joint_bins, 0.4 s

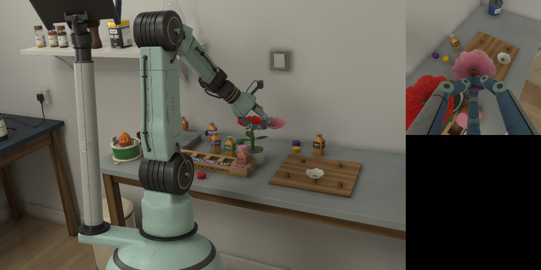R joints 9 -9 128 118 -39 46, 378 -203 192, 31 -63 -71, -92 -1 -39, 1, tips 0 -7 147, 7 4 147, -8 6 147. Torso joints 149. Base. Camera -973 -440 702, 88 31 -37, 30 -95 -7

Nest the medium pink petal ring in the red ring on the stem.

103 116 120 132 131 94 0 128 128 128 128 128 128 128 128 128 128 128 128 128
